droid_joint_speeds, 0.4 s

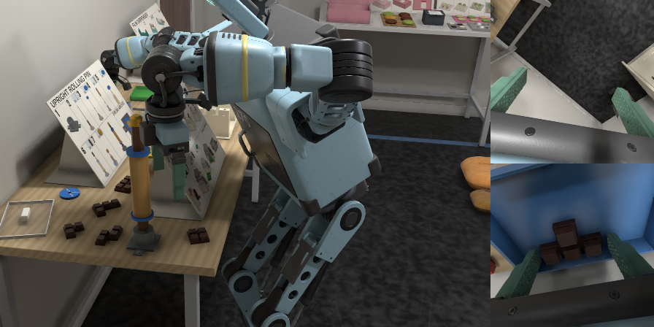R joints 92 78 -109 30 -44 51 151, 345 -855 23, 27 -15 -95, 52 85 1, 86. L joints 1 129 32 97 125 -87 26, 462 388 363, 0 0 -100, 0 100 0, 110. Torso joints 421. Base. Camera 744 1317 887, -38 -81 -45, -91 41 3

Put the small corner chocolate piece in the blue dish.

[0.20, 0.12, -0.02, 0.18, -0.24, 0.03, 0.13, 0.17, 0.00, 0.00, 0.00, 0.00, 0.00, 0.00, 0.00, 0.00, 0.000, 0.000, 0.000, 0.000]
